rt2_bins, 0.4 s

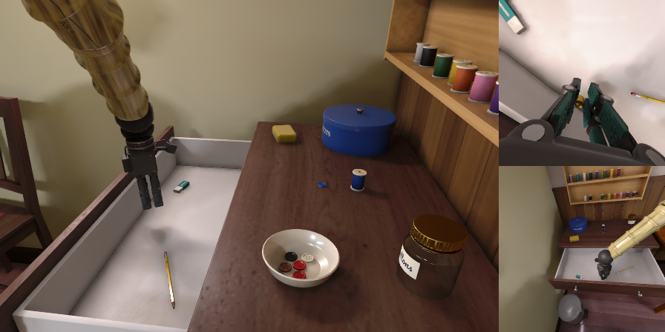R 700 -139 780, 4 -2 -100, -34 -94 1, 16. Camera 436 -906 1260, 54 71 -45, 80 -61 0

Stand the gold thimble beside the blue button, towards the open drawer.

0 129 127 128 128 128 128 232
